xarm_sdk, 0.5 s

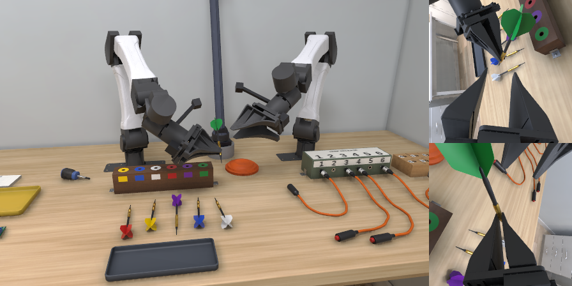R 292 -55 914, 20 79 -58, 52 41 75, 5. L 262 0 953, 38 -74 -56, -53 32 -78, 38. Camera 1058 -167 1213, -93 13 -34, 14 99 -1
right.set_servo_cartesian([291.8, -55.5, 913.6, 127.6, -19.4, 151.6])
right.set_gripper_position(61)
left.set_servo_cartesian([262.5, 0.5, 953.4, -125.3, -16.1, -142.0])
left.set_gripper_position(431)

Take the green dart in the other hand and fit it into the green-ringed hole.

right.set_servo_cartesian([281.1, -46.8, 911.1, 128.1, -20.7, 152.2])
right.set_gripper_position(0)
left.set_servo_cartesian([256.4, -9.6, 949.7, -126.1, -16.3, -143.4])
